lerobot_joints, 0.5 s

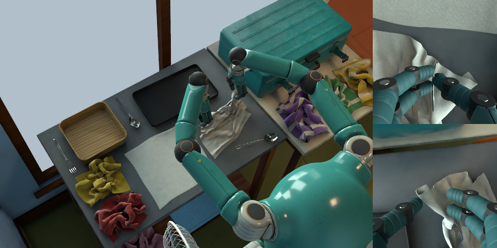R joints 115 40 -69 58 87 -99 -136, 640 -119 850, -4 -6 -100, -100 1 4, 30, tips 0 -24 145, 12 23 146, -12 23 146. L joints 113 36 -68 58 -86 101 52, 599 75 828, -20 -2 -98, 98 10 -20, 0, tips 0 5 145, 12 -8 146, -12 -8 147. Torso joints 351. Base. Camera -211 707 2466, 43 -29 -85, -53 -85 2
{"right_j1.pos": 115.1, "right_j2.pos": 39.8, "right_j3.pos": -68.7, "right_j4.pos": 57.9, "right_j5.pos": 86.8, "right_j6.pos": -99.3, "right_j7.pos": -136.1, "right_grip.pos": 24, "right_thumb_x.pos": 0.0, "right_thumb_y.pos": -24.3, "right_thumb_z.pos": 145.5, "right_index_x.pos": 11.5, "right_index_y.pos": 22.9, "right_index_z.pos": 146.2, "right_middle_x.pos": -11.5, "right_middle_y.pos": 22.8, "right_middle_z.pos": 146.4, "left_j1.pos": 112.9, "left_j2.pos": 36.3, "left_j3.pos": -67.8, "left_j4.pos": 57.7, "left_j5.pos": -85.8, "left_j6.pos": 100.6, "left_j7.pos": 52.5, "left_grip.pos": 0, "left_thumb_x.pos": 0.0, "left_thumb_y.pos": 5.2, "left_thumb_z.pos": 145.0, "left_index_x.pos": 11.5, "left_index_y.pos": -7.9, "left_index_z.pos": 145.6, "left_middle_x.pos": -11.5, "left_middle_y.pos": -7.8, "left_middle_z.pos": 146.7, "t1.pos": 351.5, "forward.pos": 0.0, "left.pos": 0.0, "turn_left.pos": 0.0}

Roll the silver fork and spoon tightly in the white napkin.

{"right_j1.pos": 111.8, "right_j2.pos": 39.6, "right_j3.pos": -68.7, "right_j4.pos": 58.6, "right_j5.pos": 85.3, "right_j6.pos": -96.0, "right_j7.pos": -136.2, "right_grip.pos": 24, "right_thumb_x.pos": 0.0, "right_thumb_y.pos": -24.2, "right_thumb_z.pos": 145.5, "right_index_x.pos": 11.5, "right_index_y.pos": 23.5, "right_index_z.pos": 145.9, "right_middle_x.pos": -11.5, "right_middle_y.pos": 22.5, "right_middle_z.pos": 146.4, "left_j1.pos": 112.9, "left_j2.pos": 36.3, "left_j3.pos": -67.7, "left_j4.pos": 57.7, "left_j5.pos": -85.8, "left_j6.pos": 100.6, "left_j7.pos": 52.5, "left_grip.pos": 0, "left_thumb_x.pos": 0.0, "left_thumb_y.pos": -23.3, "left_thumb_z.pos": 126.1, "left_index_x.pos": 11.5, "left_index_y.pos": 14.9, "left_index_z.pos": 132.8, "left_middle_x.pos": -11.5, "left_middle_y.pos": 17.9, "left_middle_z.pos": 132.7, "t1.pos": 351.5, "forward.pos": 0.1, "left.pos": 0.0, "turn_left.pos": 0.0}
